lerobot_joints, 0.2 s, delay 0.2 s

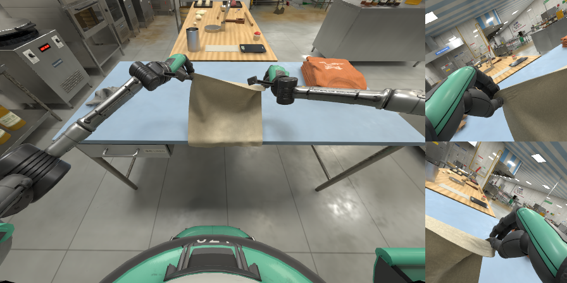R joints 96 48 -110 95 7 -52 110, 684 -228 984, 58 0 -81, 79 -24 57, 0, tips 16 46 122, 21 57 125, 4 55 125, -13 51 122, -28 53 109. L joints 55 36 -49 91 32 -33 37, 679 89 1022, 50 -35 -79, -79 20 -58, 0, tips 17 -43 123, 21 -55 125, 4 -50 126, -13 -47 122, -28 -50 109. Torso joints 279. Base. Head 0 48. Camera 117 0 1325, 60 0 -80, 0 -100 0
{"right_j1.pos": 95.6, "right_j2.pos": 48.4, "right_j3.pos": -109.9, "right_j4.pos": 94.7, "right_j5.pos": 6.7, "right_j6.pos": -52.0, "right_j7.pos": 109.7, "right_grip.pos": 0, "right_thumb_x.pos": 15.8, "right_thumb_y.pos": 46.1, "right_thumb_z.pos": 121.8, "right_index_x.pos": 20.8, "right_index_y.pos": 56.9, "right_index_z.pos": 125.2, "right_middle_x.pos": 3.9, "right_middle_y.pos": 54.7, "right_middle_z.pos": 124.7, "right_ring_x.pos": -12.6, "right_ring_y.pos": 51.4, "right_ring_z.pos": 121.5, "right_little_x.pos": -27.7, "right_little_y.pos": 52.9, "right_little_z.pos": 109.1, "left_j1.pos": 55.0, "left_j2.pos": 36.2, "left_j3.pos": -48.5, "left_j4.pos": 90.9, "left_j5.pos": 31.9, "left_j6.pos": -32.9, "left_j7.pos": 36.9, "left_grip.pos": 0, "left_thumb_x.pos": 16.6, "left_thumb_y.pos": -42.7, "left_thumb_z.pos": 123.0, "left_index_x.pos": 20.6, "left_index_y.pos": -55.5, "left_index_z.pos": 124.7, "left_middle_x.pos": 4.3, "left_middle_y.pos": -50.2, "left_middle_z.pos": 125.5, "left_ring_x.pos": -12.6, "left_ring_y.pos": -47.4, "left_ring_z.pos": 121.7, "left_little_x.pos": -28.0, "left_little_y.pos": -49.7, "left_little_z.pos": 109.4, "t1.pos": 278.8, "forward.pos": 0.0, "left.pos": 0.0, "turn_left.pos": 0.0, "pan.pos": 0.0, "tilt.pos": 48.0}

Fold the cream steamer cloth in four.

{"right_j1.pos": 92.8, "right_j2.pos": 42.3, "right_j3.pos": -110.5, "right_j4.pos": 83.6, "right_j5.pos": 3.6, "right_j6.pos": -47.3, "right_j7.pos": 113.6, "right_grip.pos": 0, "right_thumb_x.pos": 16.8, "right_thumb_y.pos": 54.7, "right_thumb_z.pos": 117.6, "right_index_x.pos": 20.1, "right_index_y.pos": 48.1, "right_index_z.pos": 122.0, "right_middle_x.pos": 4.5, "right_middle_y.pos": 51.1, "right_middle_z.pos": 122.7, "right_ring_x.pos": -12.6, "right_ring_y.pos": 51.3, "right_ring_z.pos": 121.5, "right_little_x.pos": -27.6, "right_little_y.pos": 52.9, "right_little_z.pos": 109.1, "left_j1.pos": 57.5, "left_j2.pos": 31.6, "left_j3.pos": -50.8, "left_j4.pos": 79.7, "left_j5.pos": 33.0, "left_j6.pos": -26.1, "left_j7.pos": 33.3, "left_grip.pos": 0, "left_thumb_x.pos": 17.3, "left_thumb_y.pos": -55.2, "left_thumb_z.pos": 118.2, "left_index_x.pos": 20.2, "left_index_y.pos": -49.0, "left_index_z.pos": 122.2, "left_middle_x.pos": 4.6, "left_middle_y.pos": -45.5, "left_middle_z.pos": 123.2, "left_ring_x.pos": -12.6, "left_ring_y.pos": -47.4, "left_ring_z.pos": 121.7, "left_little_x.pos": -28.0, "left_little_y.pos": -49.6, "left_little_z.pos": 109.4, "t1.pos": 276.6, "forward.pos": 0.2, "left.pos": 0.0, "turn_left.pos": 0.0, "pan.pos": -0.1, "tilt.pos": 48.0}
